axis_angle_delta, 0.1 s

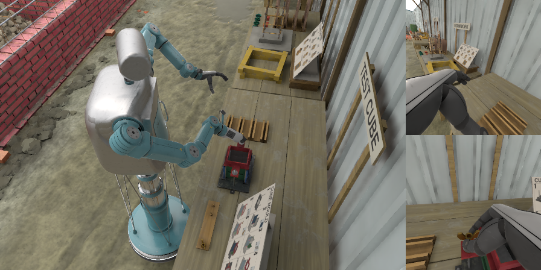R 522 114 170, 44 45 -77, 73 -69 1, 9, tips 16 29 124, 16 60 125, 7 45 63. L 418 435 275, 63 -44 -64, -58 -82 0, 96, tips 15 26 115, 21 -119 116, 4 -120 117. Base. Camera 329 -1013 1421, -1 68 -73, 100 -1 -2

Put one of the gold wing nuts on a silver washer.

right position: 0.0 -0.1 -0.6; rotation: -0.30 -0.05 0.95 0.8; gripper: 0.0; thumb: 0.0 0.7 -0.2; index: 0.1 -0.7 -0.2; middle: 0.0 0.0 0.0
left position: 0.0 0.0 0.0; thumb: 0.1 0.1 0.0; index: 0.0 0.0 0.0; middle: 0.0 0.0 0.0
base: 0.0 0.0 0.0
